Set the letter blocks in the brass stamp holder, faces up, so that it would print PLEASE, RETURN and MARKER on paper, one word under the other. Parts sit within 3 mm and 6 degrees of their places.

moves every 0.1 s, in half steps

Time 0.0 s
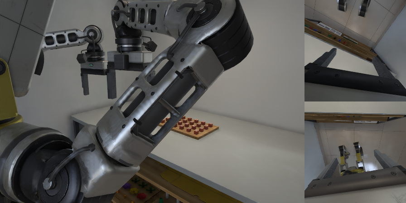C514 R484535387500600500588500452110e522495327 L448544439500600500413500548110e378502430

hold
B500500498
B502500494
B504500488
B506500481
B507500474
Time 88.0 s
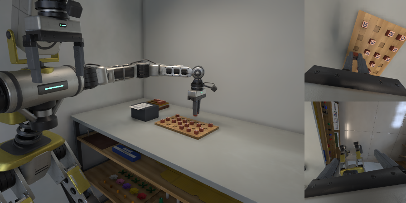C514 R445518371500600500456500410110e388479331 L555584511500600500439500421015e485528526

L464478560500436500500
L455490571498424501500
L451496577498416501500
L450500579500414500500
L452500578500414500500
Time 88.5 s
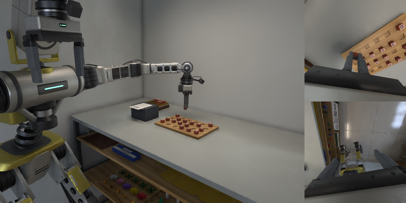C514 R445518371500600500456500410110e388479331 L544581530501600500503500400015e472530539

L452500578501414502500
L452500578501414502500
L452500578500414500500
L452500578500414500500
L450502579501414502500
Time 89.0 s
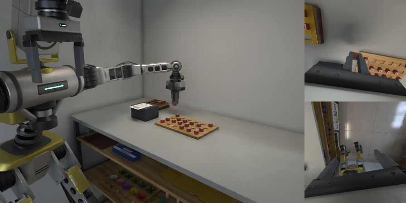C514 R445518371500600500456500410110e388479331 L532581549501600500568499427015e459533547

L452502578501414502500
L452500578500414500500
L452500578500414500500e466514511
L450500579500414500500e470514510
L452500578500414500500e475510508
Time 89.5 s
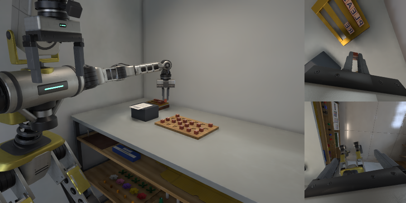C514 R445518371500600500456500410110e388479331 L518581572500600499600500506015e449536551

L452500578501414502500e480508504
L454500572501420502500
L459500563502432499500
L471500547502448499500
L481502531500464500500
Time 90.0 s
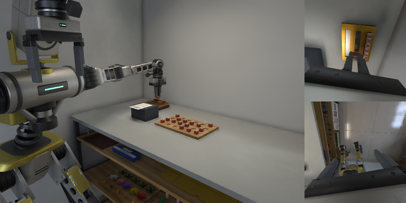C514 R445518371500600500456500410110e388479331 L507581590500600500574500567015e446537552

L491506518500480500500
L495510510501492502500
L497510503501498502500
L500508500
L500506500
